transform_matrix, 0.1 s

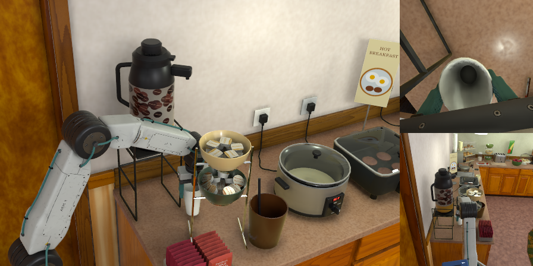R 668 -443 101, 7 3 -100, 41 -91 0, 72. Camera -693 -613 1224, 84 9 -53, 14 -99 5
matrix: 0.909 0.411 0.069 0.668 0.410 -0.911 0.031 -0.443 0.076 0.000 -0.997 0.101; gripper: 0.072

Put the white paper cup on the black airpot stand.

matrix: 0.832 0.549 0.082 0.678 0.547 -0.836 0.047 -0.448 0.095 0.006 -0.995 0.101; gripper: 0.069
